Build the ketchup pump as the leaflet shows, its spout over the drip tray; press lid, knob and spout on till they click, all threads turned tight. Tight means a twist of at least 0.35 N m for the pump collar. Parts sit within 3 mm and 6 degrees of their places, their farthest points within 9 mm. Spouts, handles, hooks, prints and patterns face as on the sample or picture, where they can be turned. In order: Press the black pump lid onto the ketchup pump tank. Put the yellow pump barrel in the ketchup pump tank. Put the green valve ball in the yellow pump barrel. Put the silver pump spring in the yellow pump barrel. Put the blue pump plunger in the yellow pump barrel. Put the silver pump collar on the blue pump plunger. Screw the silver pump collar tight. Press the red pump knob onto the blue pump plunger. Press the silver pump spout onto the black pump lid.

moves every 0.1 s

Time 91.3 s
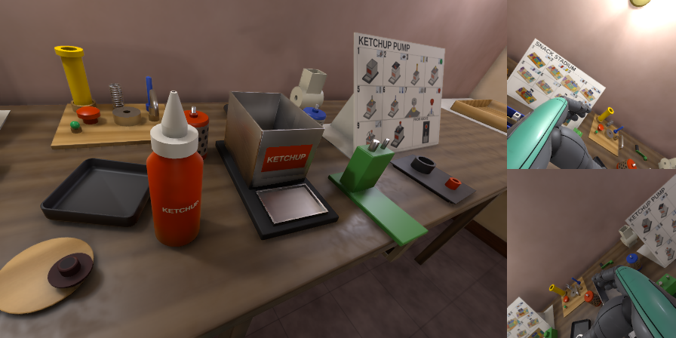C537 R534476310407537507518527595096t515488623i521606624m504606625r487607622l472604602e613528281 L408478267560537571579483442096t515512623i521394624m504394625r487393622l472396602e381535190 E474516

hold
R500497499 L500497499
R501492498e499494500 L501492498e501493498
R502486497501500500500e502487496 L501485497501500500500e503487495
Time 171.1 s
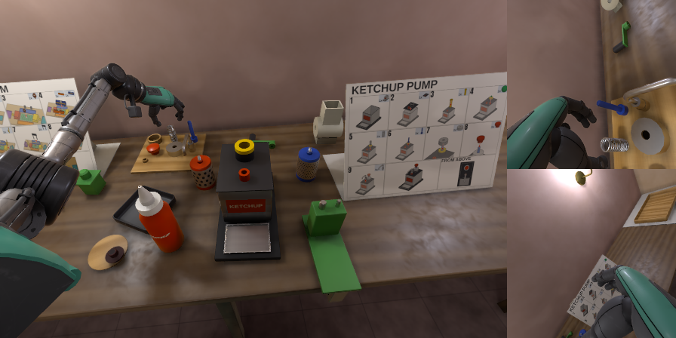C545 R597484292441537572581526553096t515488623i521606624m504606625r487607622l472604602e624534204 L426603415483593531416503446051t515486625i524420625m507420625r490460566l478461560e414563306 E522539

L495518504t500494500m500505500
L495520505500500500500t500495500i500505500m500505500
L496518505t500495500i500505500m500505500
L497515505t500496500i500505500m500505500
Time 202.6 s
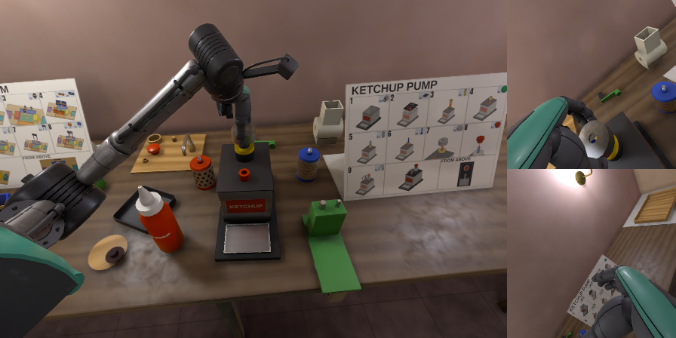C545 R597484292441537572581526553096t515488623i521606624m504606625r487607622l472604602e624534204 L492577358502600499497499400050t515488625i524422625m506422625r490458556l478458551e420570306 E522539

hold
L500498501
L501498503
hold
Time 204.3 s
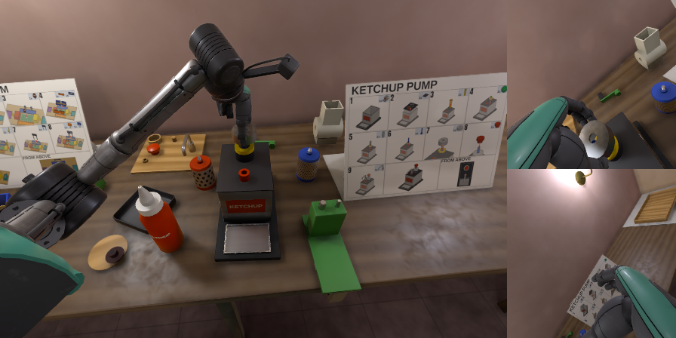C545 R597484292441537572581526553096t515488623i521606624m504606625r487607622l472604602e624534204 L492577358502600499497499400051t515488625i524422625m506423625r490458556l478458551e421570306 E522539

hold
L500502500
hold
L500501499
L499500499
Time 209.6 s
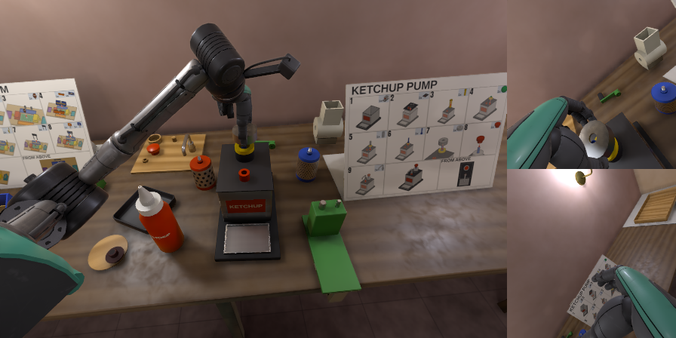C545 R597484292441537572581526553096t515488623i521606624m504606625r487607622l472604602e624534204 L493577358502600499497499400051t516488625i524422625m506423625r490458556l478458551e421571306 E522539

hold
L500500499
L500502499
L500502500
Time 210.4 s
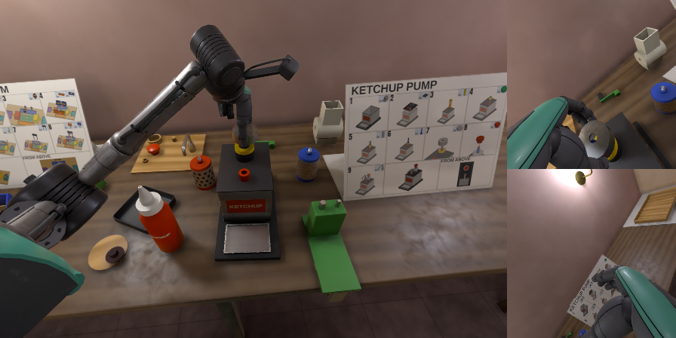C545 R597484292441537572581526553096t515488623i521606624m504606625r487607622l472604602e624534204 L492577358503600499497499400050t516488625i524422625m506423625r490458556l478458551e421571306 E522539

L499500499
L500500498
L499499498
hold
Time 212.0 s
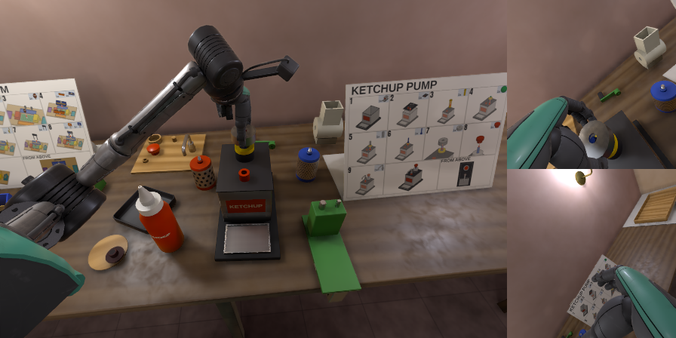C545 R597484292441537572581526553096t515488623i521606624m504606625r487607622l472604602e624534204 L492577357502600499497499400050t514488625i524422625m506423625r490458556l478458551e420571306 E522539

L499501499
L500502499
hold
L500501500
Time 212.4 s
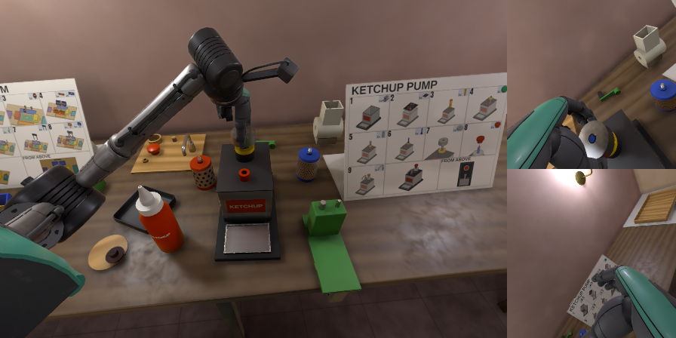C545 R597484292441537572581526553096t515488623i521606624m504606625r487607622l472604602e624534204 L492578357502600499497499400050t514488624i524422625m506423625r490458556l478458551e420571305 E522539

L500501500
L500501500
L500502500t503476496
L500502500
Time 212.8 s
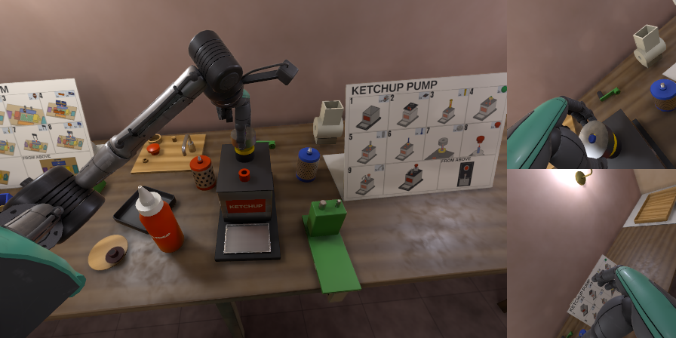C545 R597484292441537572581526553096t515488623i521606624m504606625r487607622l472604602e624534204 L492579357503600499497499400050t514488624i524422625m506423625r490458556l478458551e420571305 E522539

L500502500
L500501500
L500502500
L500502500
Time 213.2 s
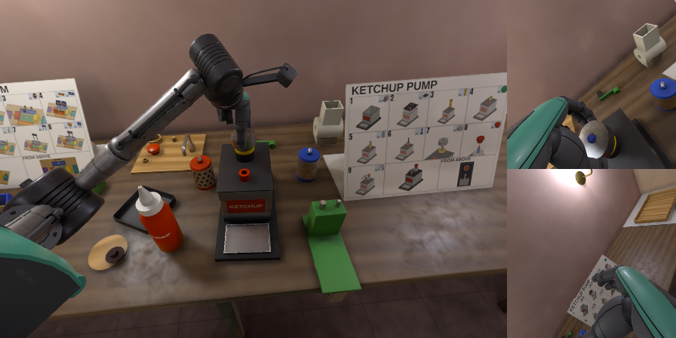C545 R597484292441537572581526553096t515488623i521606624m504606625r487607622l472604602e624534204 L492580357503600499497499400050t515488625i524422625m506423625r490457556l478458551e420572304 E522539

L500502500
L500501500
L500502499
L500502499
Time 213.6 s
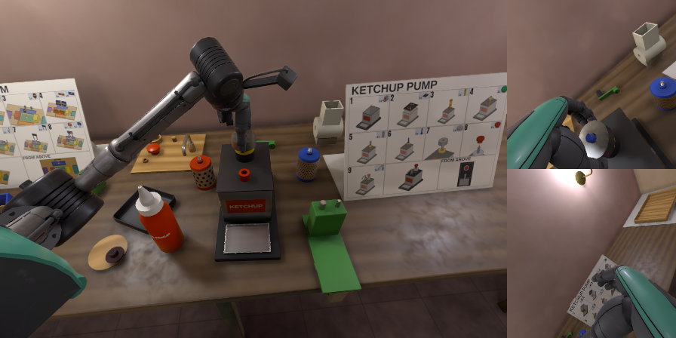C545 R597484292441537572581526553096t515488623i521606624m504606625r487607622l472604602e624534204 L492581357503600499497499400050t515488625i524422625m506423625r490458556l478458551e419572304 E522539

L500502500
L500502500
L500502500
L500501500
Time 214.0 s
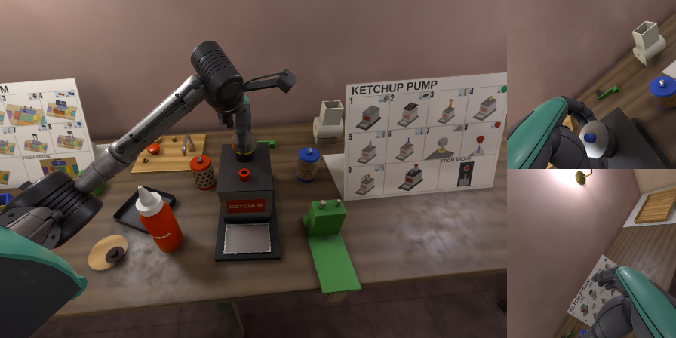C545 R597484292441537572581526553096t515488623i521606624m504606625r487607622l472604602e624534204 L492582357503600499497499400050t515488625i524422625m506423625r490458556l478458551e419573304 E522539

L500501500
L500502500
L500503500
hold
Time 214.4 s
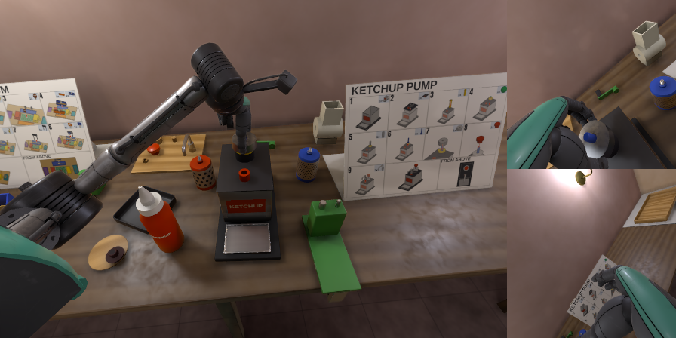C545 R597484292441537572581526553096t515488623i521606624m504606625r487607622l472604602e624534204 L492583357503600499497499400050t515488625i524422625m506423625r490457556l478458551e419573304 E522539

L500503500
L500501500
L500500499501500500500
L500500499
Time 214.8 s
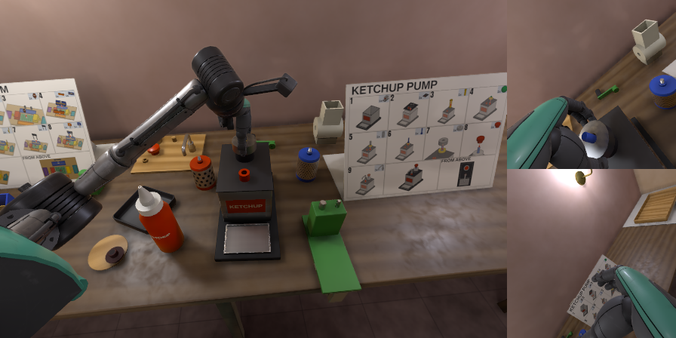C545 R597484292441537572581526553096t515488623i521606624m504606625r487607622l472604602e624534204 L492584357502600500497500400050t515488625i524422625m506423625r490457556l478458551e419573303 E522539

L500502500
L500502500
L500502500
L500502500
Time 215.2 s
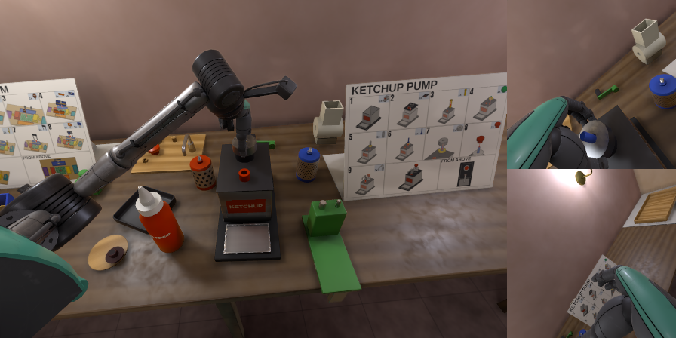C545 R597484292441537572581526553096t515488623i521606624m504606625r487607622l472604602e624534204 L492585357503600500497500400050t515488625i524422625m506423625r490457556l478458551e418573303 E522539

L500502500
L500502499
L500501499
L500502499
L500503499
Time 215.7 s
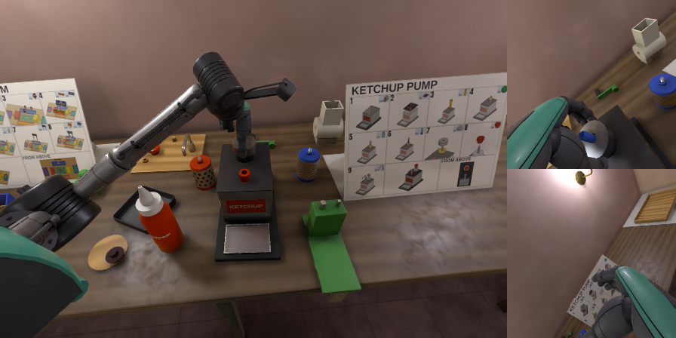C545 R597484292441537572581526553096t515488623i521606624m504606625r487607622l472604602e624534204 L492585357503600500497500400050t515487624i524422625m506422625r490457556l478458551e418574302 E522539

hold
L500503500499500500500
hold
L500502500
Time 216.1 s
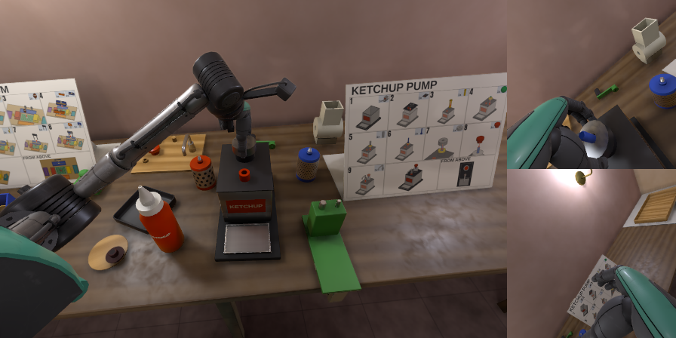C545 R597484292441537572581526553096t515488623i521606624m504606625r487607622l472604602e624534204 L492585357503600499497499400050t515488624i524422625m506422625r490457556l478458551e418574303 E522539

hold
hold
hold
hold
L500501500
hold
L500500500
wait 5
Le494492503
L500499500e488481506
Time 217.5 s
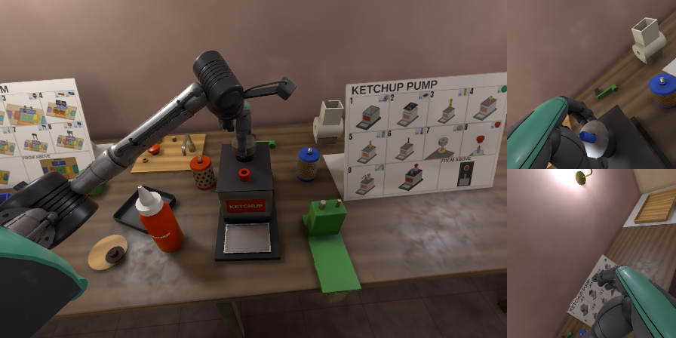C545 R597484292441537572581526553096t515488623i521606624m504606625r487607622l472604602e624534204 L492585357503600499497499400050t515488624i524422625m506422625r490457556l478458551e417572303 E522539

Le486476507
L501499501e487475506
Le489477505
L500499500
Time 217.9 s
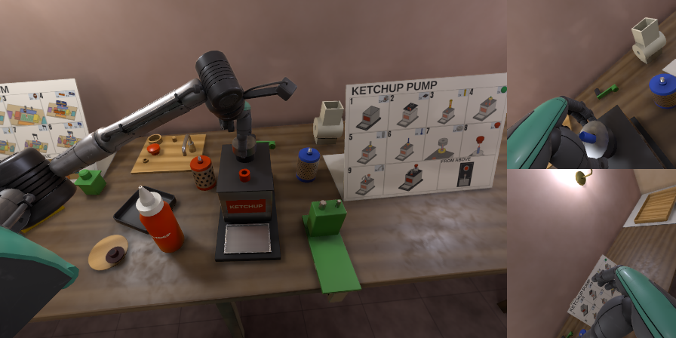C545 R597484292441537572581526553096t515488623i521606624m504606625r487607622l472604602e624534204 L492586357502600499497499400050t515488624i524423625m506423625r490457556l478458551e412562306 E522539

hold
hold
hold
L500499500501502500500t502477496i498512498
L501499500501514500500t501489499i499506499m500506498
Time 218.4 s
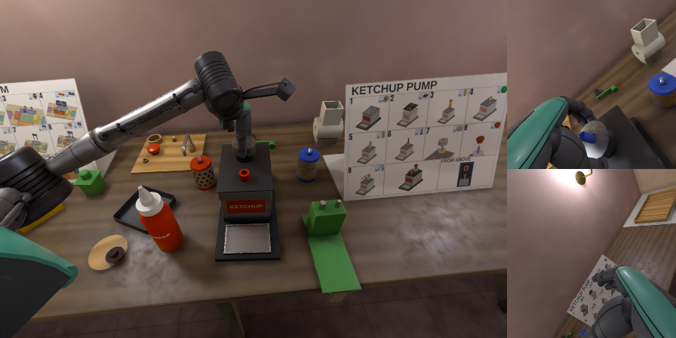C545 R597485292441537572581526553096t515488623i521606624m504606625r487607622l472604602e624534204 L492586357502600499494500400051t515488624i523423625m506423625r490457556l478458551e411561306 E522539

L501500499501528501500t499500500i500501500m500501500
L500500499501540501500t500499500i501500500m500501500
L500500499501547500500i500501500m500501500
L500500499500551499500t501494500i500502500r500502510l501503509
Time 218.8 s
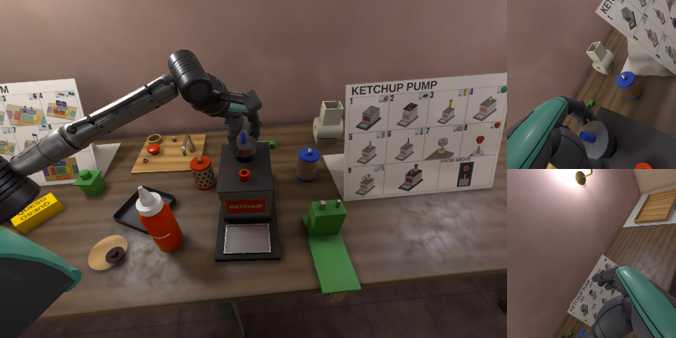C545 R597485292441537572581526553096t515488623i521606624m504606625r487607622l472604602e624534204 L492586357501600500438500421053t515490624i524421625m506421626r490458556l478458551e403558301 E522539

L500500499500552499500t500487499i499506499m501505499r500502508l501502507
L500501500500552499500t501481498i499510499m501509498r500501503l501501503
L500501500500552499500t501479497i499511498m500511497r500500497l501499498
L500500499500552500500t501481498i499510499
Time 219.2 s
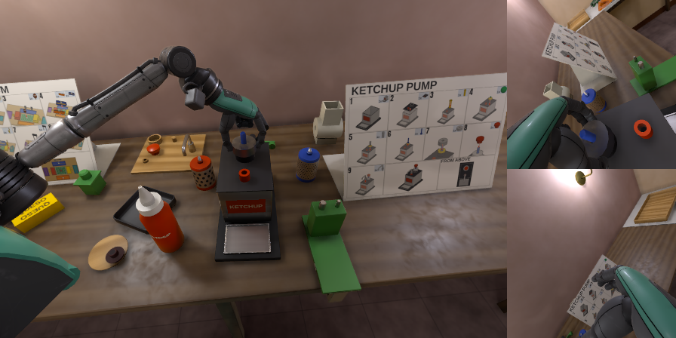C545 R597485292441537572581526553096t515488623i521606624m504606625r487607622l472604602e624534204 L492586357500600499401500485051t515487624i524422625m506422625r490459561l479460555e405558303 E522539

L500501499500552500500t500483498i499509499m500509498r500500497l500500498
L500501499500552500500t500486498i499507499m501507498l500500498
L500501499500552499500t500487499m501506499r500499497l500500498e541495523
L500501500500547500500t500489499i499506499l500499498
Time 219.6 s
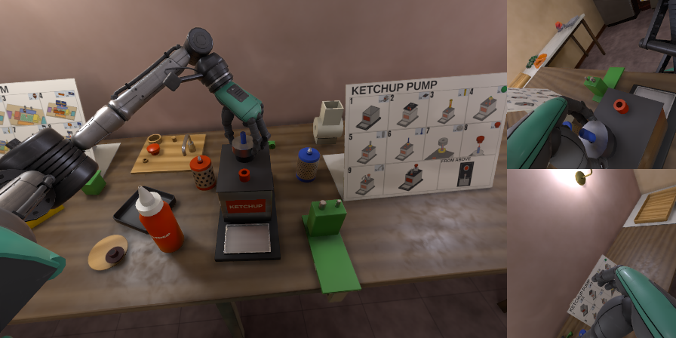C545 R597484292441537572581526553096t515488623i521606624m504606625r487607622l472604602e624534204 L492586357500600499418500557051t515488624i524422625m506422625r490459558l479460553e420558312 E522539

L500500500500539500500t501489499r500499498l500499498e533488516
L500500500500523500500r500499498
L499500500500509500500l500499499
Lt500488499r499499499
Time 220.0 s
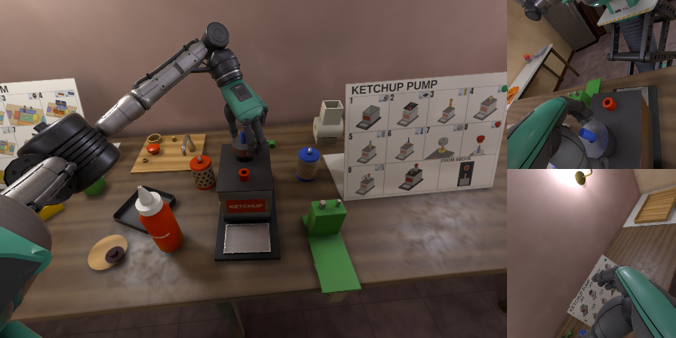C545 R597484292441537572581526553096t515488623i521606624m504606625r487607622l472604602e624534204 L491586357499600499437500578051t515488624i524422625m506422626r490458556l478459551e429555316 E522539

hold
L500500500500499500500t500491500i499505500m500505499r500499500
L500500500501498500500t500497500i500502500m500502500r501500500
L500500500501495500500t500501500i500499500m500499500
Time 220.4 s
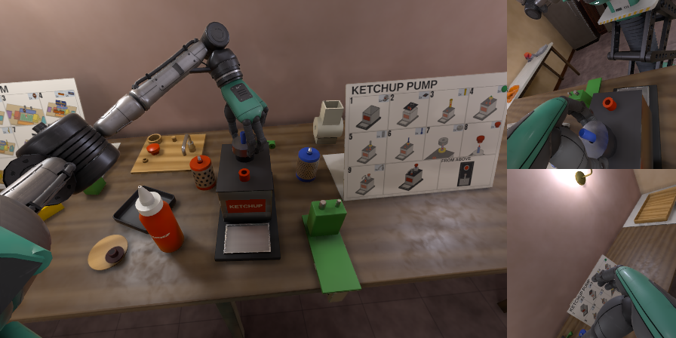C545 R597484292441537572581526553096t515488623i521606624m504606625r487607622l472604602e624534204 L492586357499600500436499577053t515489625i524421625m506421626r490457556l478458551e429555316 E522539

L499500501500489500500t500501500
L499500501500481500500t500502500i500498500m500498500
L500501500500467500500t501502500i500498500m500498500
L499500500500455500500i500497500m500498500e460503482
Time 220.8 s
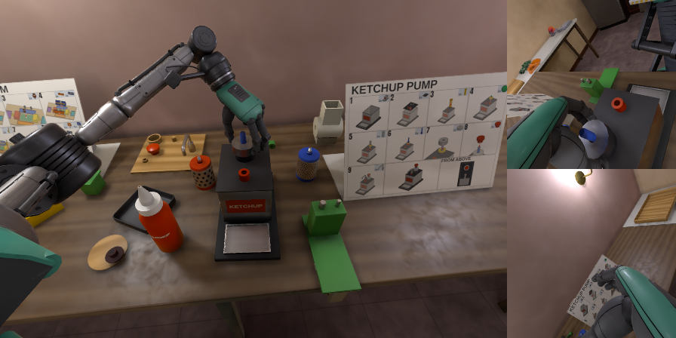C545 R597484292441537572581526553096t515488623i521606624m504606625r487607622l472604602e624534204 L492586357499600500412499548057t515491625i525419625m506419626r491458556l478458551e422557313 E522539

L499499500500450500500m500497500r500501502l500501501
L499499500500449500500t500499500i499498500r499501504l501503503
L500499500500449500500l501503503
L501499500501449499500r500501507l501501505
